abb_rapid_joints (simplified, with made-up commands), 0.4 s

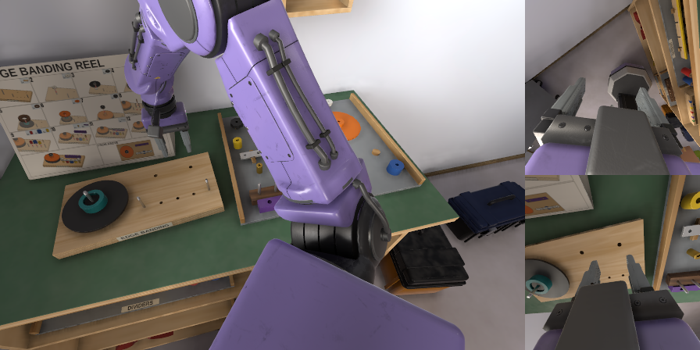R joints 147 7 -16 97 20 -58 40, 510 -380 915, 0 0 -100, -71 -71 -1, 50. L joints 165 -12 -11 120 35 -58 -6, 428 277 950, 0 0 -100, 0 -100 0, 94. Torso joints 673. Base. Head -62 51. Camera 86 -68 1384, 30 -56 -77, -88 -47 0
T_ROB_R: MoveAbsJ [147.3,6.6,-16.3,96.8,20.3,-58.4,40.3], v10, fine, tool0;
T_ROB_R: g_MoveTo 49.9;
T_ROB_L: MoveAbsJ [165.2,-12.5,-11.1,119.9,35.0,-57.6,-5.6], v10, fine, tool0;
T_ROB_L: g_MoveTo 94.0;
Set_torso [673.2];
Set_base [0.0,0.0,0.0];
Set_head [-62.1,50.8];

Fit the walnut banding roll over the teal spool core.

T_ROB_R: MoveAbsJ [151.5,16.6,-27.1,99.4,14.4,-55.9,28.6], v300, fine, tool0;
T_ROB_L: MoveAbsJ [165.3,-12.5,-11.1,119.9,35.0,-57.6,-5.6], v10, fine, tool0;
Set_base [0.1,0.0,0.0];
